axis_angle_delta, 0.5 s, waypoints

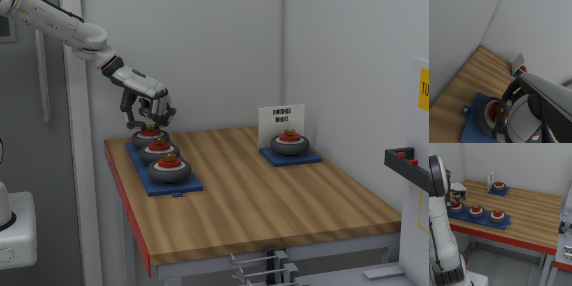R 512 223 60, 4 -1 -100, 97 -24 4, 9, tips 22 46 153, 26 88 156, 9 64 89, -15 61 79, -32 59 72. Base. Camera 219 -1579 590, 24 92 -30, 97 -26 -2

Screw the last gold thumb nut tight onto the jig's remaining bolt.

position: -0.1 0.0 0.0; rotation: -0.05 -0.01 -1.00 10.6; gripper: 0.0; thumb: 0.7 1.9 -0.8; index: 0.3 -2.0 -1.1; middle: 0.0 0.0 0.0; ring: 0.0 0.1 0.0; little: 0.1 0.0 0.0
base: 0.0 0.0 0.0
